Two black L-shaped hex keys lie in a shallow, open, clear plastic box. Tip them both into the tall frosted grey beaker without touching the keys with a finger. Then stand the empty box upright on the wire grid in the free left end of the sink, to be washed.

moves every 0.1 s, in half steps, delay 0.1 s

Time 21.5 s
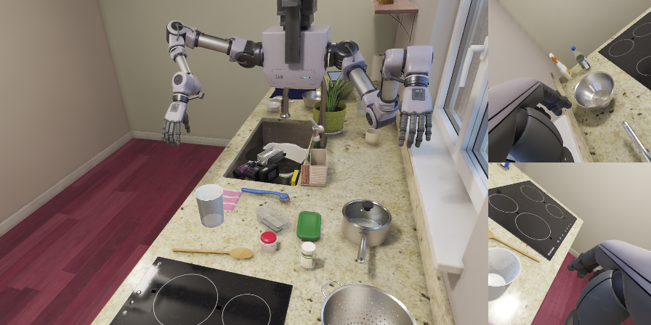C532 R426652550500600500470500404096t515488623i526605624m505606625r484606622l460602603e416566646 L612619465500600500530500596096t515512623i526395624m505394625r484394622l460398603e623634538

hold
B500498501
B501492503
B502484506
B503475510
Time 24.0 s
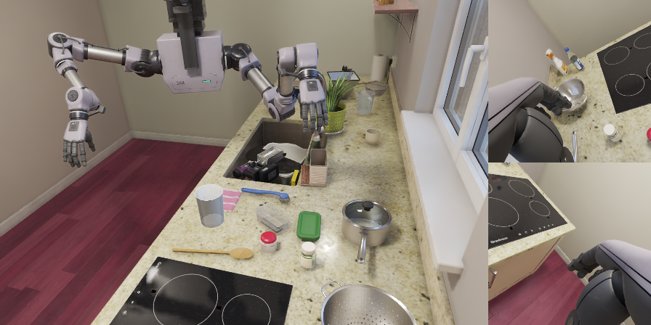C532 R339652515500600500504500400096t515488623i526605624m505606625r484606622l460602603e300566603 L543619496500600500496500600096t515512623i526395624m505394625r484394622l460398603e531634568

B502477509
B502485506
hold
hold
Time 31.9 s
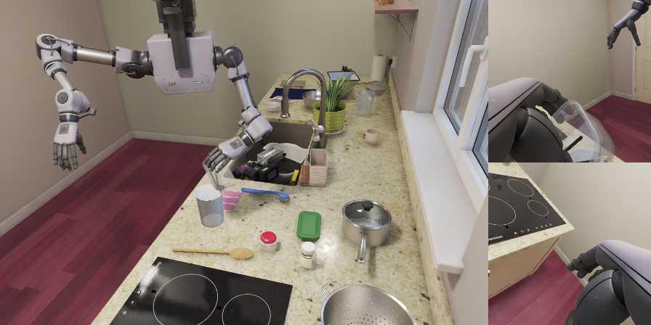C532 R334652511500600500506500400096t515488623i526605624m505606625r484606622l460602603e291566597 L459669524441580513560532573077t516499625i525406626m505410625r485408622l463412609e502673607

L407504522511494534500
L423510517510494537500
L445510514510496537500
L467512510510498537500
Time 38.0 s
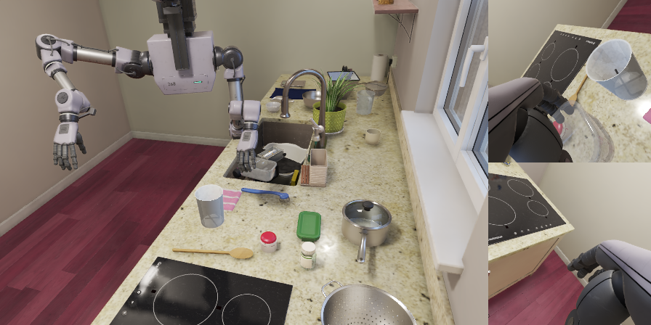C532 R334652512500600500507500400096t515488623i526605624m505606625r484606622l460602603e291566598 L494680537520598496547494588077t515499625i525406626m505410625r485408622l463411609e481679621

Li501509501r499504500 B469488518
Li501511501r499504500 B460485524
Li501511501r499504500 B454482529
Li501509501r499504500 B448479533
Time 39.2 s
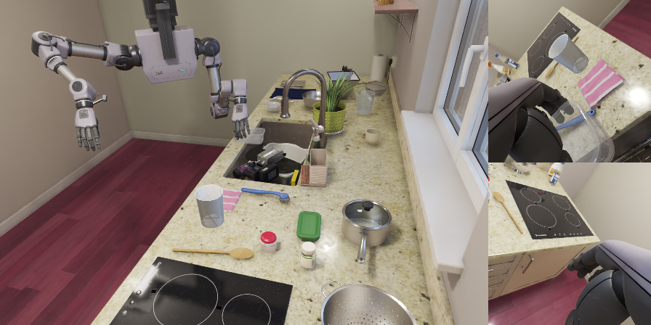C532 R337652551500600500533500406096t515488623i526605624m505606625r484606622l460602603e272566621 L484680617520598501522494597077t515499625i525406626m505410625r485408622l463411609e450679694

Li501508502r499504500 B445477535
Li501509501r499504500 B452481530
Li501511501r499504500 B458484526
Li501511501r499504500 B465487522
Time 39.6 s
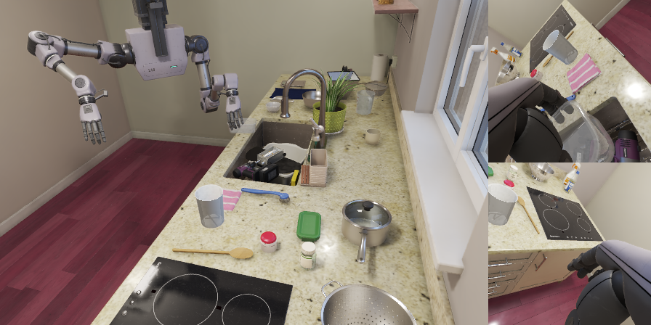C532 R335652565500600500542500409096t515488623i526605624m505606625r484606622l460602603e263566629 L475680646520598503512494599077t515499625i525405626m505410625r485408622l463411609e433679719

Li501509501r499504500 B474490516
Lt501478500i501509501r499504500 B483493510
Li501509501r499504500 B492497505
Li501509501r499504500 B499504505
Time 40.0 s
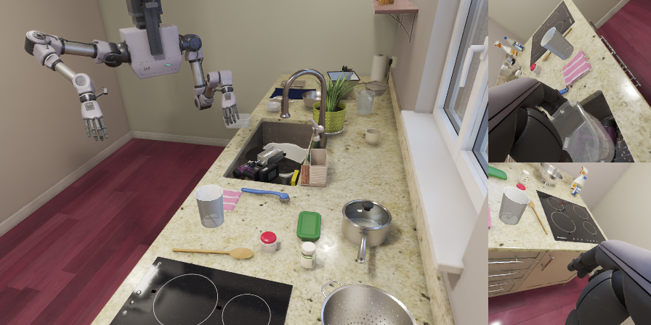C532 R333652572500600500547500412096t515488623i526605624m505606625r484606622l460602603e258566632 L469680661520598504507494600077t515499625i525406626m505410625r485408622l463411609e423679731

Li501509501r499504500 B501514511
Li501509501r499504500 B501526520
Li502509502r499504500 B501538529
Li502509502r499504500 B502548537
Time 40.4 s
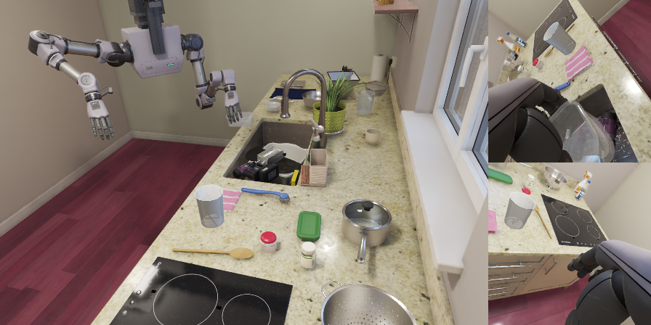C532 R342652573500600500550500413096t515488623i526605624m505606625r484606622l460602603e266566631 L475680666520598505504494600076t516499625i525406626m505410625r485408622l463411609e428679735

Li502509501r499504500 B502555544
Li501511501r499504500 B501561548
Li501511501r499504500 B501566552
Li502509501r499504500 B501568553
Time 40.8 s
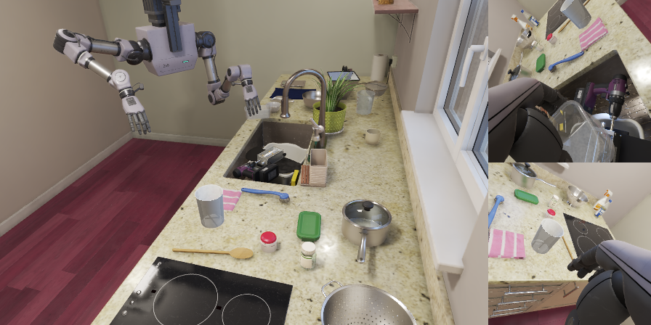C532 R387652584500600500561500421096t515488623i526605624m505606625r484606622l460602603e308566632 L505680695519598508490494599076t516499625i525406626m505410625r485408622l463411609e451679760

Li502509501r499504500 B501569555
Li502509501r499504500 B501567552
Li502509501r499504500 B501561548
Li502509501r499504500 B502555543
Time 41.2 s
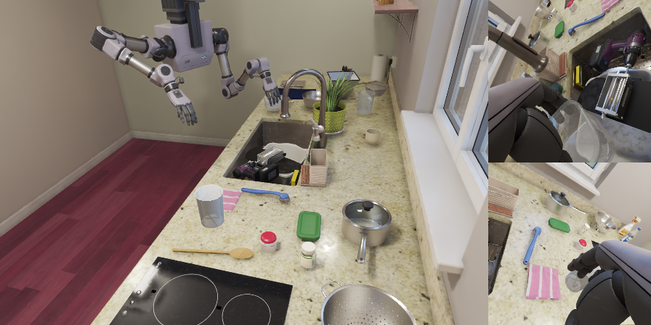C532 R428652601500600500572500430096t515488623i526605624m505606625r484606622l460602603e338566636 L530680727518598510476494597076t516499625i525406626m505410625r485408622l463411609e466679780

Li502509502r499504500 B502545536
Li502509502r499504500 B501535528
Li502509501r499504500 B501525520
Li502511501m499507500r499503500 B501513511
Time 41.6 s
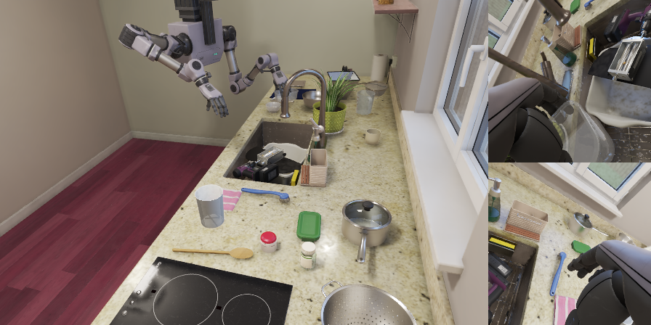C532 R461652620500600500579500439096t515488623i526605624m505606625r484606622l460602603e369566644 L548680757516598512465494594077t516499624i525405626m505410625r485408622l463411609e478679803

Li502511501m499507500r499503500
Li502509501r499504500
Li502509502m499508500r499504500
Li502509502m499508500r499504500
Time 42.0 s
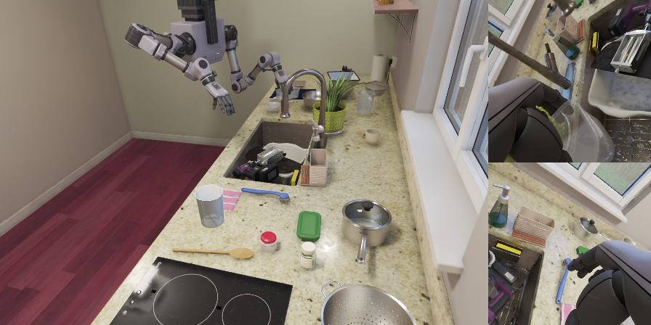C532 R464652621500600500580500440096t515488623i526605624m505606625r484606622l460602603e370566645 L549680759516598512464494593077t516499625i525406626m505410625r485408622l463411609e478679804

Lt501479500i502509501r499504500
Li502511501r499504500
Li502511501r499504500
Li502509501r499504500
Li502509501r499504500
Li502509501r499504500
L500510500i502509501r499504500
L502548496i502509501r499504500
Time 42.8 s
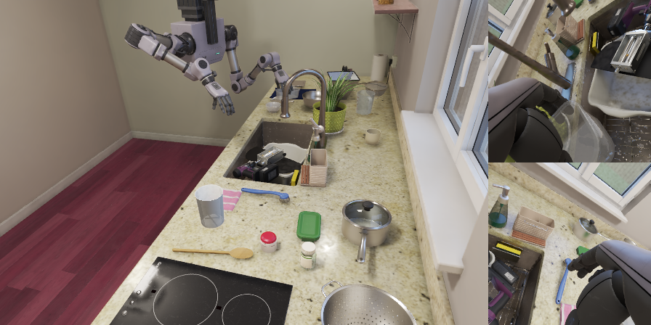C532 R464652622500600500580500440096t515488623i526605624m505606625r484606622l460602603e370566645 L549680759516598512464494593076t516499624i525406626m505410626r485408622l463411609e478679804

L502588493i502509501m499507499r499504500
L501610494i502509501m499507499r499504500
L500612497500500497500i502509502m499507500r499504500
L502608499i502509502m499507500r499504500
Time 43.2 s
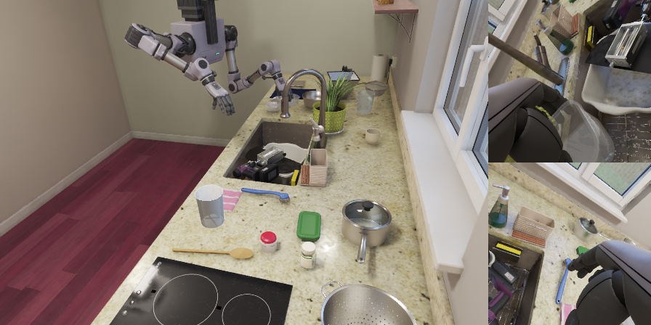C532 R464652622500600500580500440096t515488623i526605624m505606625r484606622l460602603e371566645 L550695758516598513464494593076t516499624i525406626m505410625r485408622l463411609e471680807

L500610500i502509502m499507500r499504500
L500612500i502511501r499504500
L499610498i502511501r499504500
L499608498i502511501r499504500
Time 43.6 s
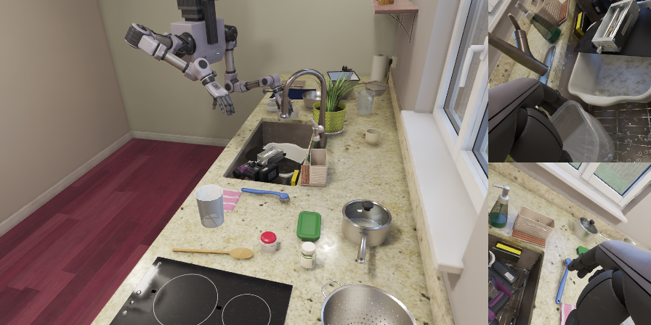C532 R464652622500600500580500440096t515488623i526605624m505606625r484606622l460602603e371566645 L550721758516598513464494593077t516499624i525406626m505410626r485408622l463411609e465680811

L500612500i502509501r499504500
L500610500i502509501r499504500
L500610500i502509501r499504500
L499608498i502509501r499504500
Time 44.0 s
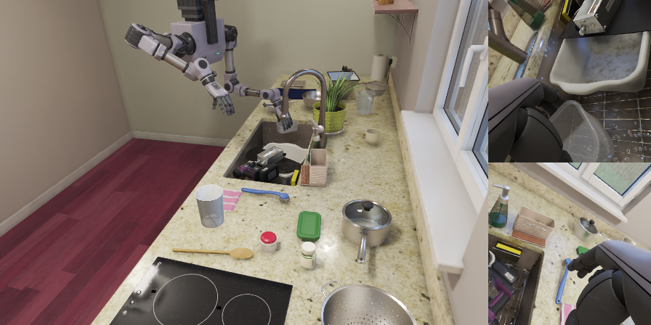C532 R464652622500600500580500440096t515488623i526605624m505606625r484606622l460602603e370566645 L550741758516598513464494593077t516499624i525406626m505410626r485408622l463411609e465680811

L500608500i502509501r499504500
L502610499i502509501m499508499r499504500
L502604499i502509501m499508499r499504500
L500586500t500479501i502509502m499507500r499504500
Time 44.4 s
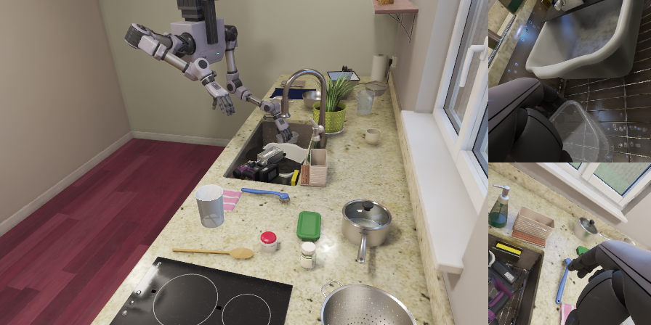C532 R464652622500600500580500440096t515488623i526605624m505606625r484606622l460602603e370566645 L550767758516598513464494593076t516499624i525406626m505410625r485408622l463411609e473679805

L498568501i502509502m499507500r499504500
L500550500i502509502m499507500r499504500
L502534499i502511501r499504500
L500516500i502511501m499507499r499503500
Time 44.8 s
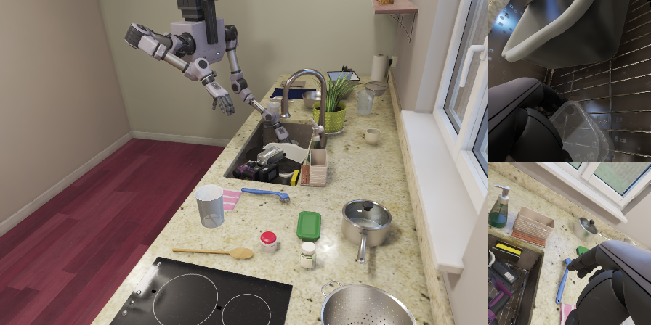C532 R464652622500600500580500440096t515488623i526605624m505606625r484606622l460602603e370566645 L550779758517598513464494593078t515500625i525405626m505410626r485408622l463411609e479678801

Li502511501m499507499r499503500
Lt501478500i502509501r499504500
Li503508501m499507500r499504500
L502500499i503508501m499507500r499504500
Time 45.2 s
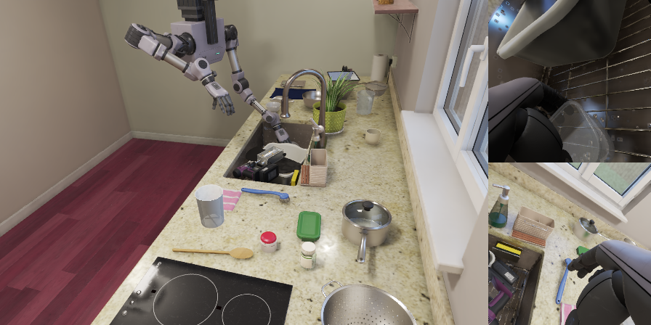C532 R464652622500600500580500440096t515488623i526605624m505606625r484606622l460602603e370566645 L550781758517598513464494593077t515500625i525406626m505410625r485408622l463411609e481678800

L500506500i502509501m499507500r499504500
L502510499i502510501r499504500
L500512500i502510501r499504500
L498498501i503509502m499507500r499504500
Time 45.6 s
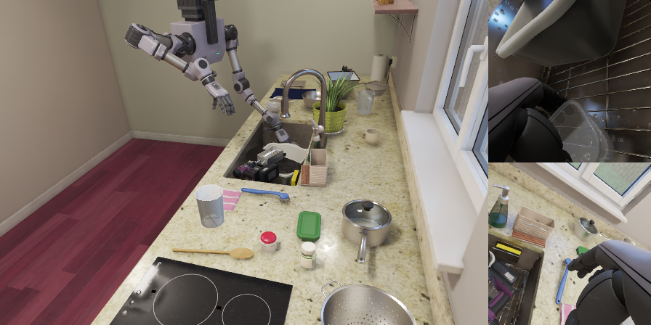C532 R464652622500600500580500440096t515488623i526605624m505606625r484606622l460602603e370566645 L550782758517598513464494593076t515499624i525407626m505410625r485409621l463411609e482677799

Li503508502m499507500r499504500
Li503509501m499507499r499504500
L502500499i502511501m499507499r498504500
Li502511501m499507499r498504500
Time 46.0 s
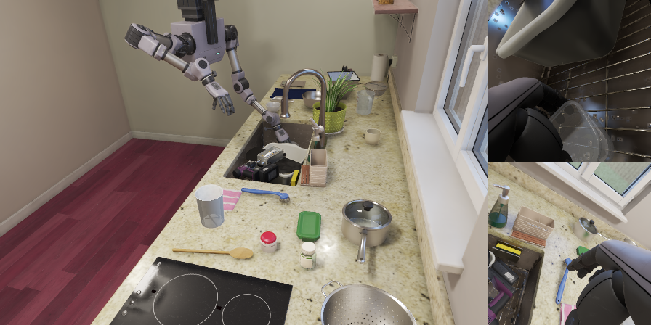C532 R464652622500600500580500440096t515488623i526605624m505606625r484606622l460602603e370566645 L550782758517598513464494593077t515500624i525406626m505410625r485409621l463411609e482678799

Li503509502m499507500r498504500
Lt498504501i500501501m500490500r499494500l499493497
Lt498506500i501490498r499490499l499494498
Li501490498m500490500r499490499l498493497
Lt498511497i501490498m500490499r499490498l498492496
